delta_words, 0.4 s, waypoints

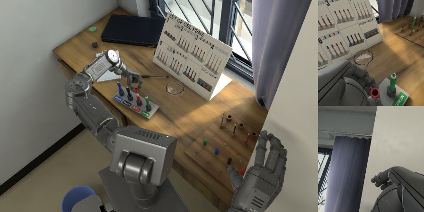R 124 525 248, 10 42 90, 58 -76 29, 81, tips 13 -10 103, 18 89 104, 3 90 105, -11 90 102, -24 88 86. L -206 1147 908, 8 86 -51, -85 -21 -49, 11, tips 12 -27 105, 20 -51 105, 5 -52 105, -9 -34 54, -18 -33 49. Base. Camera 2165, -7 82 57, 100 8 0

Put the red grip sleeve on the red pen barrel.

R right 0 tipaway 0t500500500 L down 29 close 4t500497500i500502499m500501500r500501501l500500500 B500500500
